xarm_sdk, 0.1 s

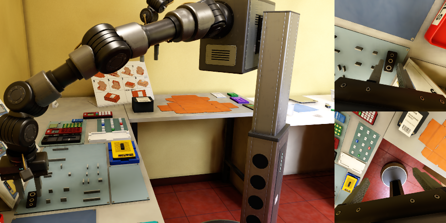R 525 -43 335, 0 0 -100, 0 -100 0, 110. L 333 774 35, 18 -17 -97, 65 76 -1, 34. Base. Camera -372 1175 476, 52 -81 -27, -84 -54 2
right.set_servo_cartesian([525.3, -42.6, 335.3, 180.0, 0.0, 0.0])
right.set_gripper_position(850)
left.set_servo_cartesian([332.8, 774.2, 34.6, -179.1, 14.1, 139.8])
left.set_gripper_position(261)
base.move(0.0, 0.0, 0.0)

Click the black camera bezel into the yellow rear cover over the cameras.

right.set_servo_cartesian([525.5, -42.6, 335.0, 180.0, 0.0, 0.0])
left.set_servo_cartesian([334.4, 772.1, 24.0, -180.1, 14.6, 140.0])
base.move(-0.1, 0.0, 0.0)
